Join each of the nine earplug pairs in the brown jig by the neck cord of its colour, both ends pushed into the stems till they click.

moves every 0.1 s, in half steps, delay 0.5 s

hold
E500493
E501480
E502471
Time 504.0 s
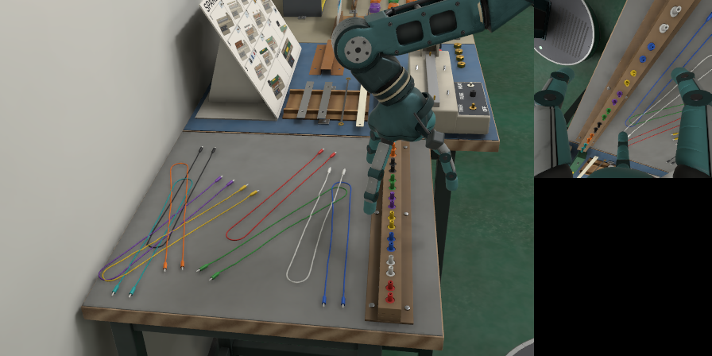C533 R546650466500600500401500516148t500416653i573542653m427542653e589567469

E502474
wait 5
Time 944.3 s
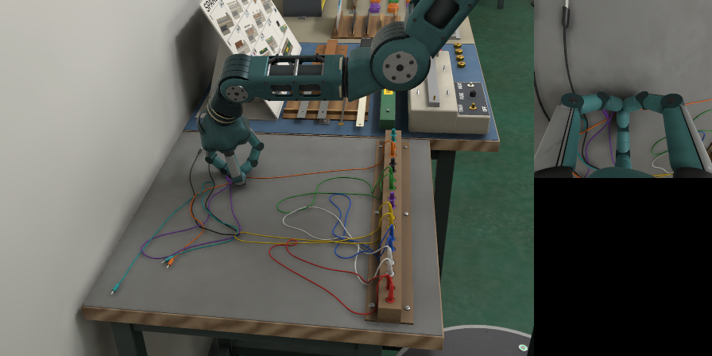C533 R479674513520597513589488456003t500490636i507504636m491505636e548606487

R500480500
hold
R500500500
hold
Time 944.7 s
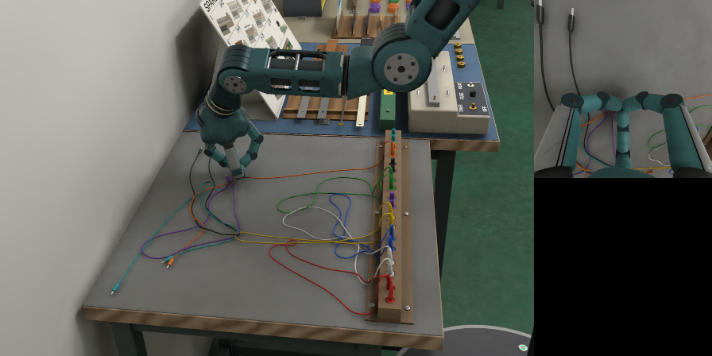C533 R479669513520597514589488456003t500490636i507504636m491505636e549606487

hold
hold
R500478500
R503458495500498500500
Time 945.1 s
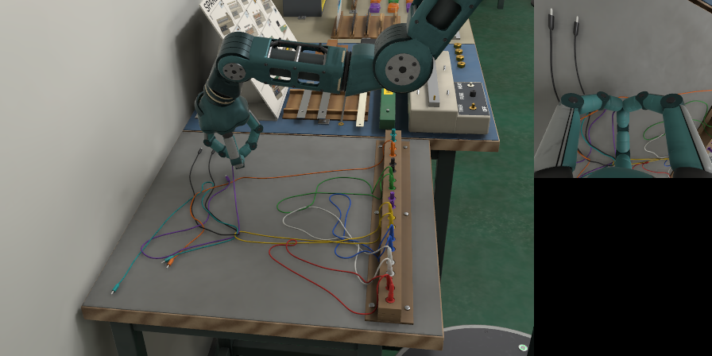C533 R480665513520597514589488456003t500490636i507504636m491505636e549606487

R527454477502496498500
R551460455505494495500
R571472438507492493500
R583482425507488491500
R587486423507488491500
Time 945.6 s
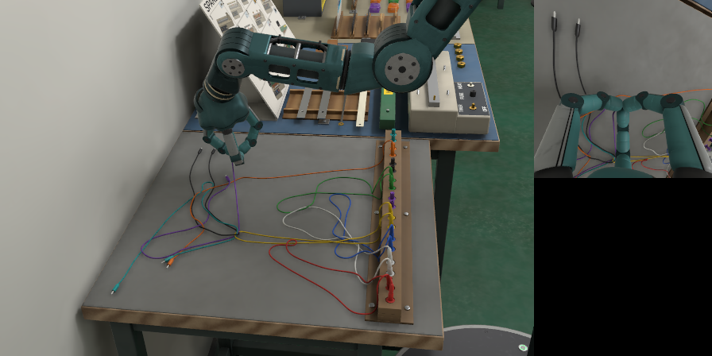C533 R480661513520597514589488456003t500490636i507504636m491505636e549606487

R587488425507490491500
R587490425507490491500
R585490425506490489500
R576496431504492489500
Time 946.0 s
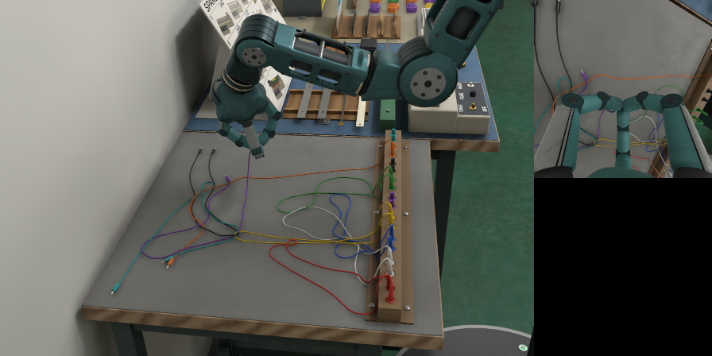C533 R491654503522596518591487461003t500490636i507504636m491505636e557611482

R564508443503492491500
R539522465
R518532485501498496500
R506522497
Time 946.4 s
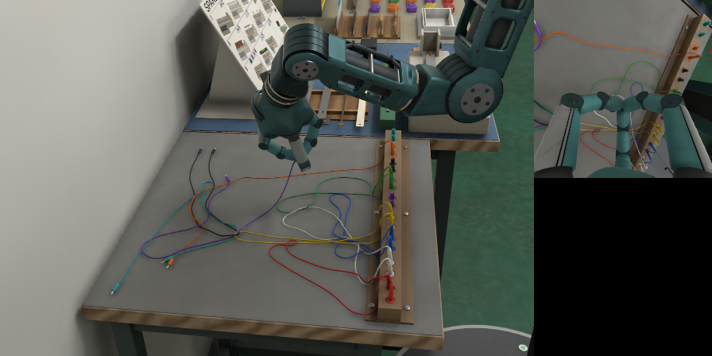C533 R510651486525593526593484468003t500490636i507504636m491505636e572616477

R500508500
hold
hold
B499500500
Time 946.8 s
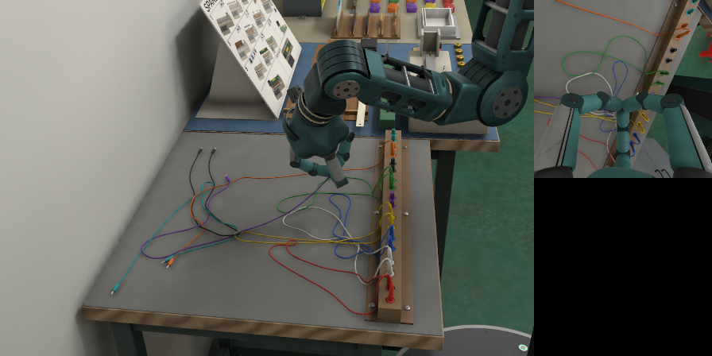C533 R522653476527592529594481472003t500490636i507504636m491505636e581617476

B491500500
B477500500
B462500500
B451500500
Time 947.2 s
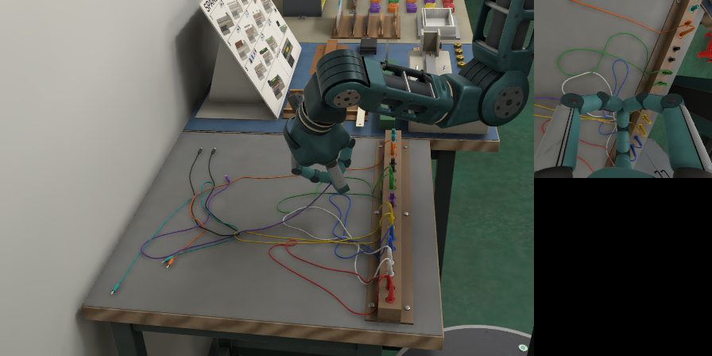C533 R522655476528591529594480472003t500490636i507504636m491505636e582617476

B446500500
B448500501
B455500501
B467500500
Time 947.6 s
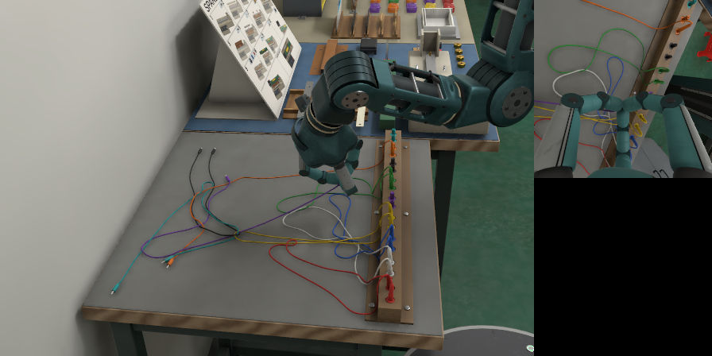C533 R527656475529591529594479472003t500490636i507504636m491505636e586617475

B482500500
hold
hold
hold
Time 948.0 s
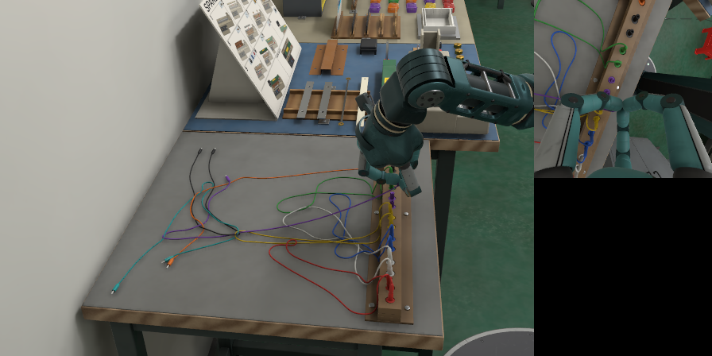C533 R551655471528591529594480472003t500490636i507504636m491505636e608617472

hold
hold
hold
hold
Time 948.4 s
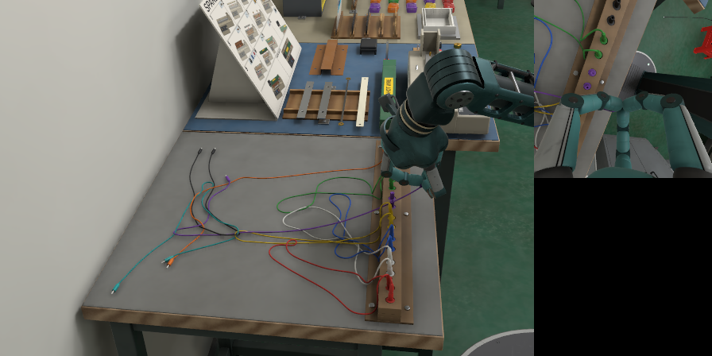C533 R558655470528591529594480472003t500490636i507504636m491505636e617617470

hold
R482506499
R467510497
R465512496
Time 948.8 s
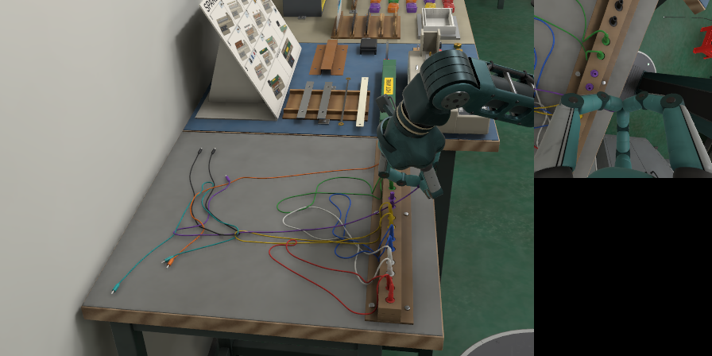C533 R557655470528591529594480472003t500490636i507504636m491505636e617617470

R469510495500502500500
R481506497
R494502501
hold
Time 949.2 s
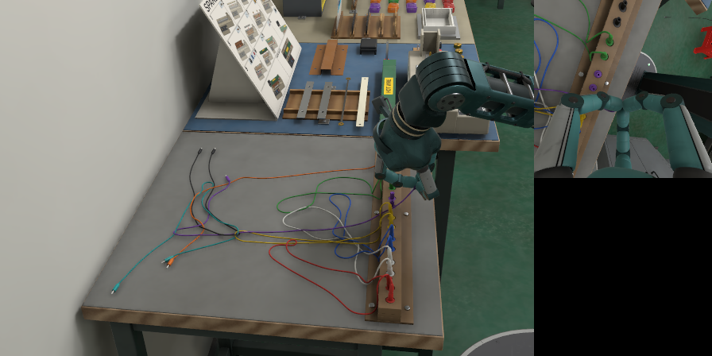C533 R555656470528591529594480472003t500490636i507504636m491505636e616617470

hold
R496512513
R492526524498500500500
R494530523
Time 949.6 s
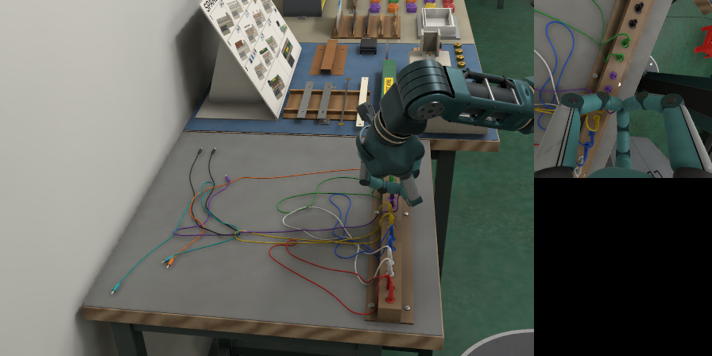C533 R549658469529591529594479471003t500490636i507504636m491505636e610616468

R497524519500498502500
R500518510500498502500
R501514504
R500512500
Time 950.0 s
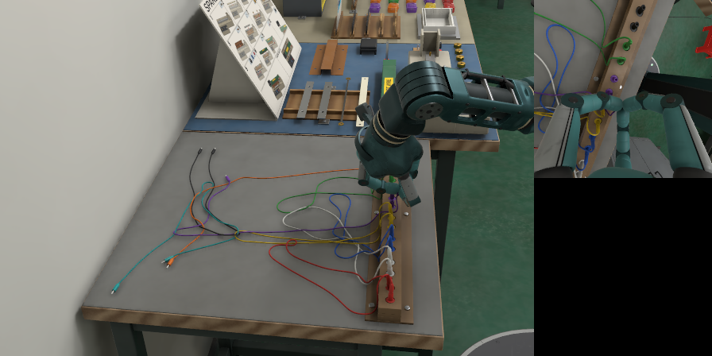C533 R549660471529591529594479471003t500490636i507504636m491505636e610616468

R500514500
R500518500
R500518498
R497516496
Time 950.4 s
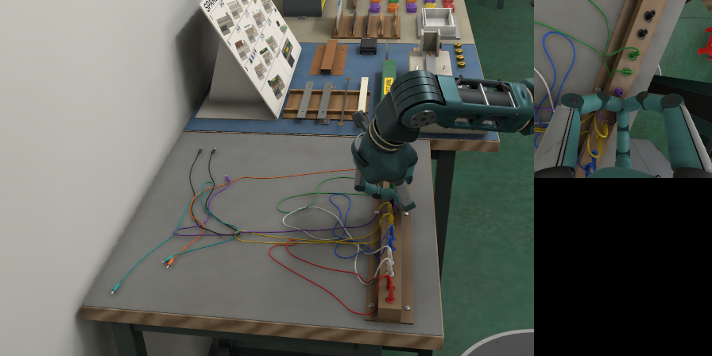C533 R548664475528592529594480472002t500491636i507504636m491505636e612616470

R491506495
R489502492
R486502490
R484500488
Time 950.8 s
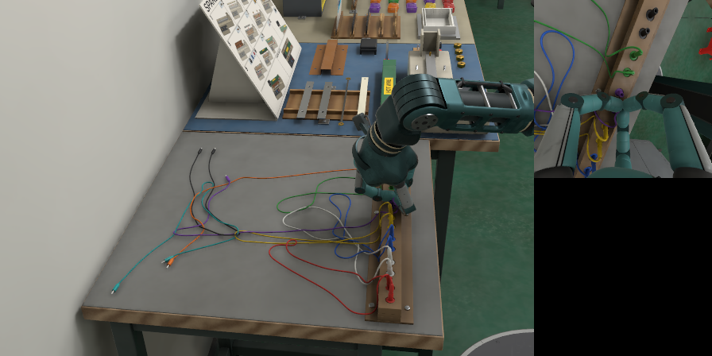C533 R548666475528592529594480472002t500491635i507504635m491505635e612616470

R484500486
R484500486
hold
hold
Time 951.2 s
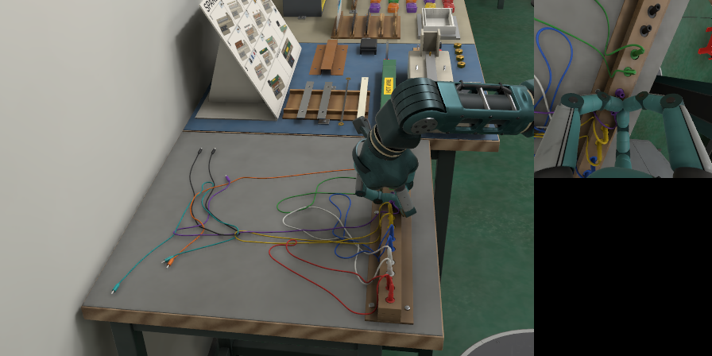C533 R548667474528591529594480472002t500491635i507504636m491505635e612616470

R487496494
R491492497
R494486499
R494482499t500505497i494496495m507496495
hold
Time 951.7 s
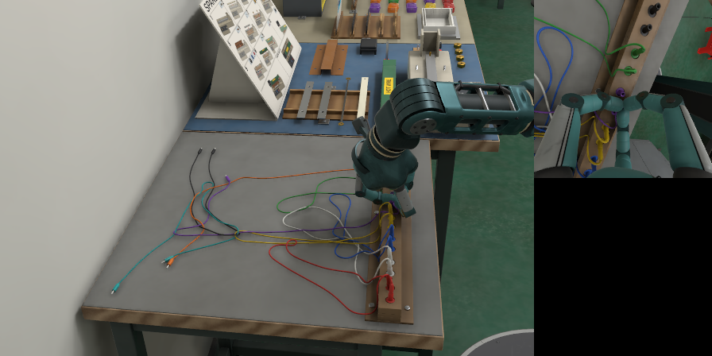C533 R548667474529591529594479472002t500491636i508505637m491505635e611616469

R496496499
R500508500
R502512500
R502514498
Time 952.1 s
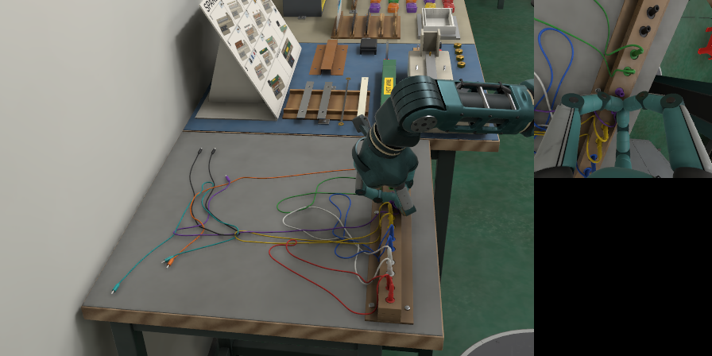C533 R548666474528591529594480472002t500491636i508504636m491505636e612616470

R502516498
R500518498
R499518496
R497514494
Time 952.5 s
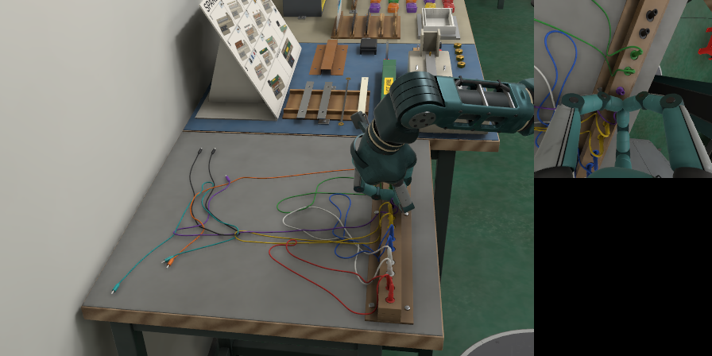C533 R547665474528592529594480472002t500491636i507504636m491505636e611616470

R492510491
R490506489
R490504487
hold
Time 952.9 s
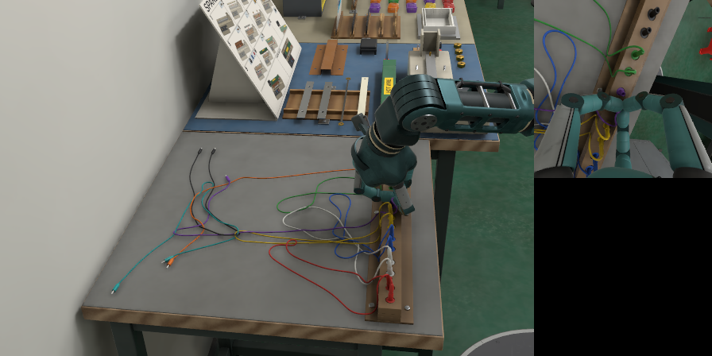C533 R548666474527592529594481472001t500491635i507504636m491505635e611616470

hold
Rt500507496i492495494m508495495
Rt500512492i486492488m514492489
Rt500515488i482489482m519489483
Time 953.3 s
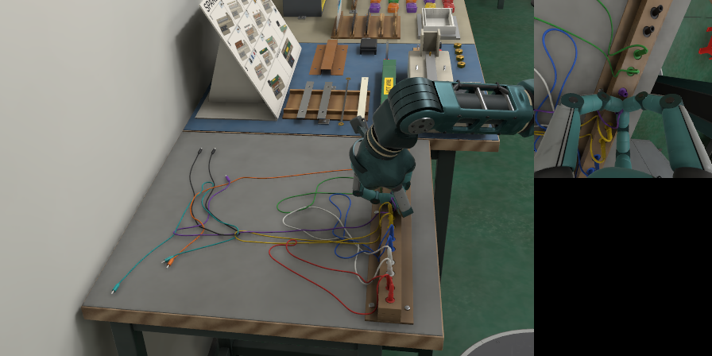C533 R547666474528592529594480472001t500491635i507504636m491505635e611616469

R492502491t500515488
R495500495
R500494498
R502488500
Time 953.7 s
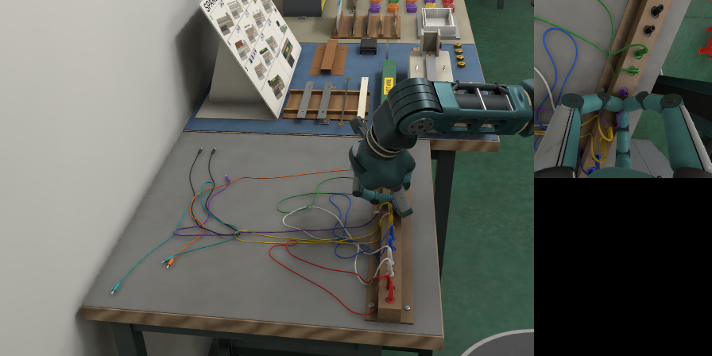C533 R547666474528591529594480472002t500491636i507504636m492505635e610616469

R502480502
R502468502498500502500t500513490i484491484m518490485
R502462502493500507500t500510492i488493488m514492489
R500474500477500520500
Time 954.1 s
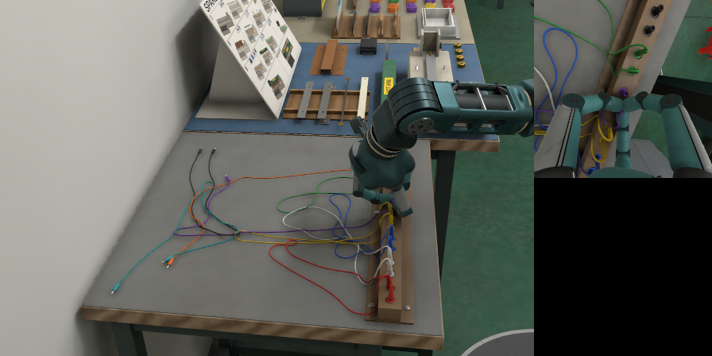C533 R547666474528592529594480472000t500492636i507504636m492505635e610616469

R498488498461500537500
R498496498454498544500
R500500498454498544500t500511492i487492488m515491488
R500500498462498539500t500513490i485491485m517490486
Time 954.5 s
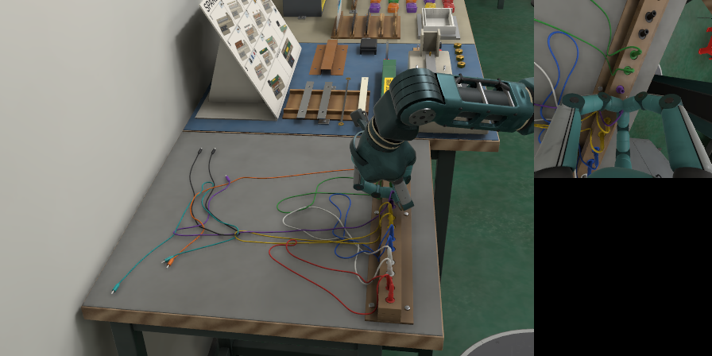C533 R547663474528592528594480472000t500492636i506504636m491505635e611616470

R498500498472500529500t500514489i483490483m519489484
R498502498484500515500t500514490i484491484m518490485
R498502498495500505500t500511493i488493489m514492489
hold
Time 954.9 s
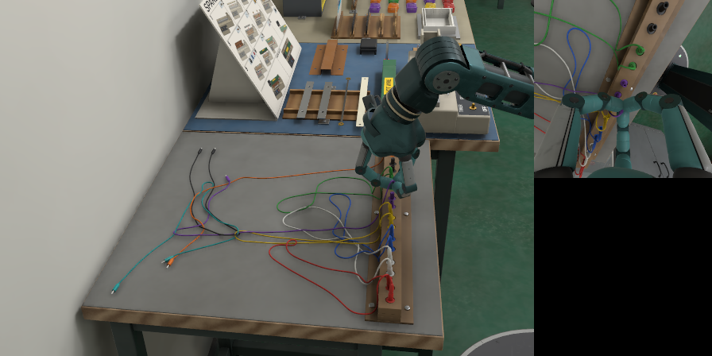C533 R546659473509599508597494475000t500492636i506504636m491505635e624618473

Rt500511492i488493488
R502500502
R502502500504500497500
R498506498512500488500
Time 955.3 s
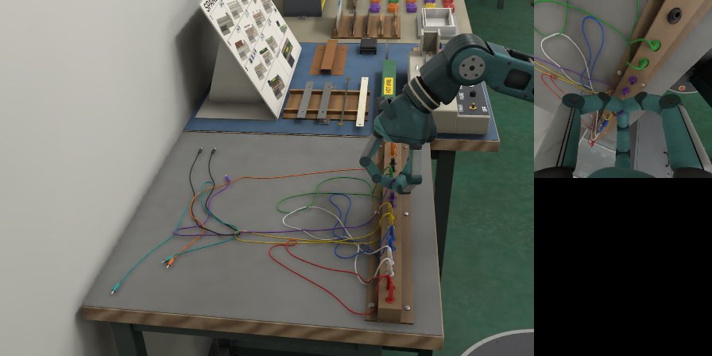C533 R545658472483597482596512476000t500492636i506504636m491505635e636617473

R495510497519500481500
R496516499517500483500
R498522498511500490500
R500520500
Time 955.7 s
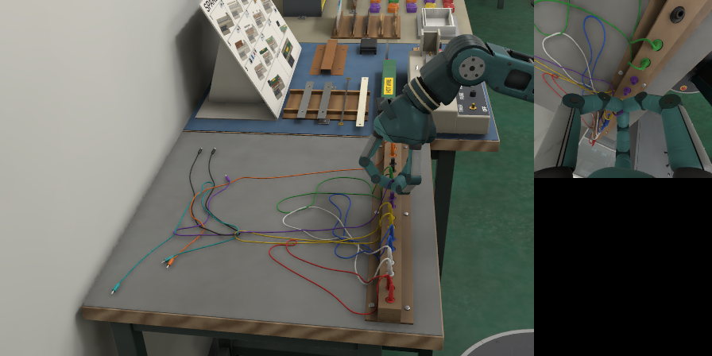C533 R545659472483597482596512475000t500492636i506504636m491505635e637617473

R500512500502500500500
R502506502
R502508502t500512491i486492487m516490487
R502508502t500514490i484491485m518489485
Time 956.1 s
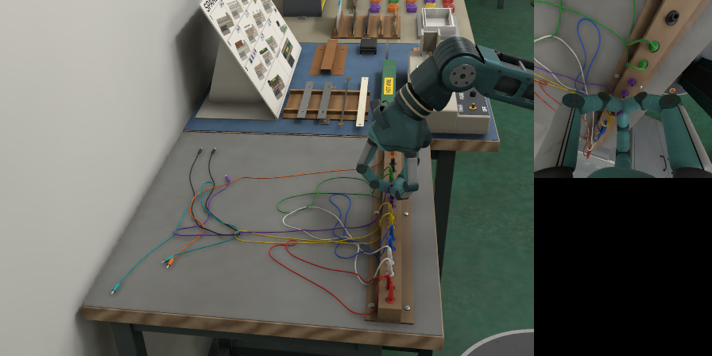C533 R545661472493600493597505476000t500492636i506504636m491505635e631618474

R502508500t500513490i486492486m517490486
R504508499i484491485m518489485
R504510499t500515489i483490483m520488483
R502512500m520488483
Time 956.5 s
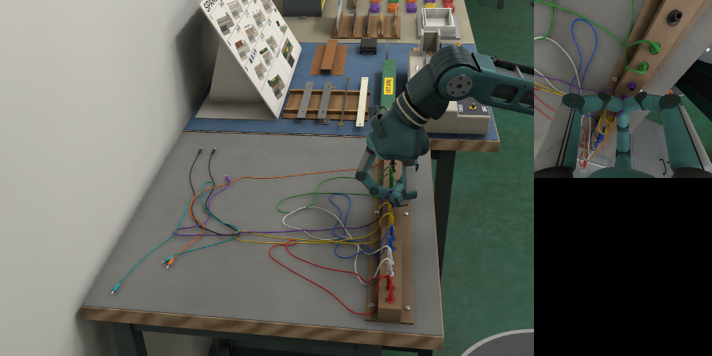C533 R545663472495600495597504476000t500492636i506504636m491505635e630618474

R500514498m519488483
R502516498
R504518499
R504520501
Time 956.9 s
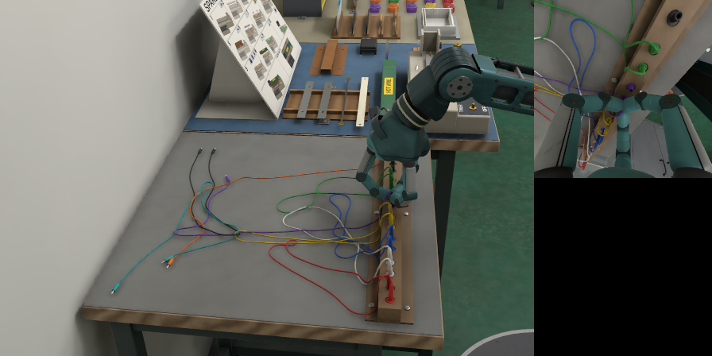C533 R545664472495600495597504476000t500492635i506504635m491505635e631618474

R506520501
hold
hold
hold
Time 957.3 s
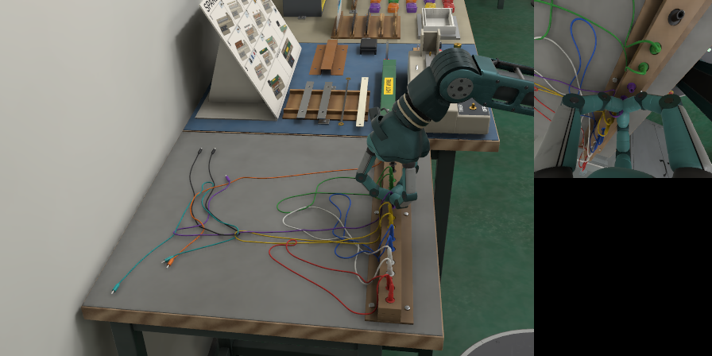C533 R545664472494600495597505476000t500492635i506504635m491505635e631618474

R502516502505500491500
R503512504510500486500
R502512502512500486500
R504512501510500488500
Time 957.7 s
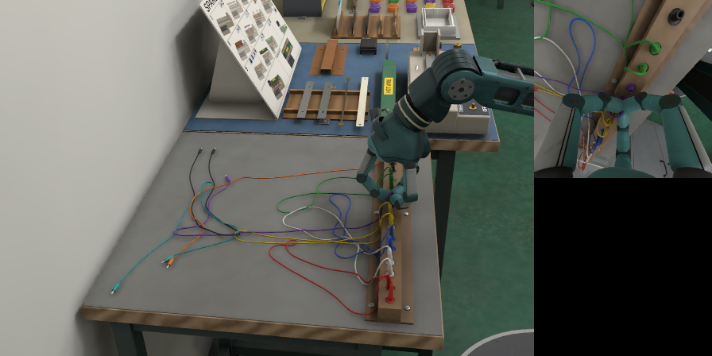C533 R545665472493600495597505476000t500492635i506503635m491505634e631618474

R506512501502500498500
R508514499491500506500
R508514501484500513500
R504514501482500515500
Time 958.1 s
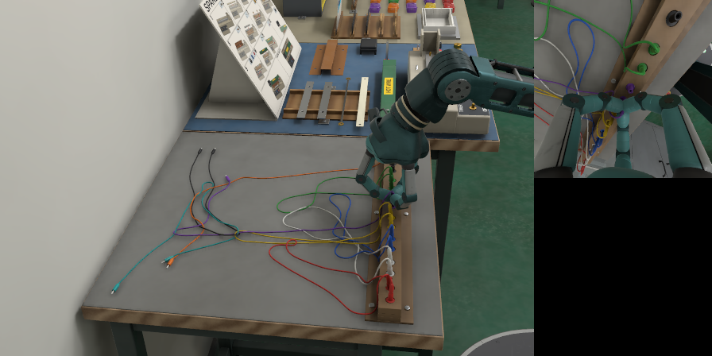C533 R545665472496600497597503477000t500492635i506503635m491505635e629618474

R502516502
R502516502500500498500
R504516499505500491500
R504516499509500490500
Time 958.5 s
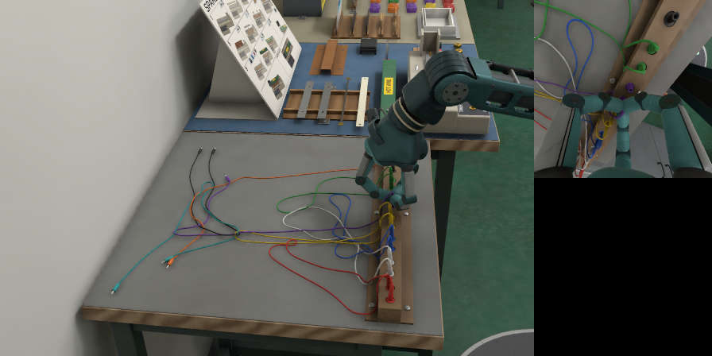C533 R545665472498600500597502477000t500492635i506503635m491505635e628618474

hold
R504514501501500496500
hold
hold
